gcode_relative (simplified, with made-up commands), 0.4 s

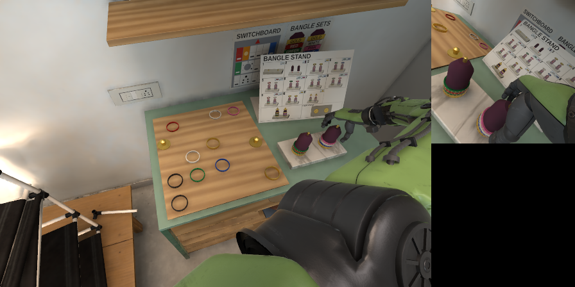R 238 -730 103, 1 0 -100, 99 -11 1, 74, tips 14 2 124, 21 91 125, 4 91 125, -13 92 121. Base. Head -37 53. Camera 109 -45 708, 48 -36 -80, -60 -80 0

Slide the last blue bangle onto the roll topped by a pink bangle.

G91 G1 X0.9 Y4.0 Z60.4 A1.2 B-0.1 C16.6 S74.4
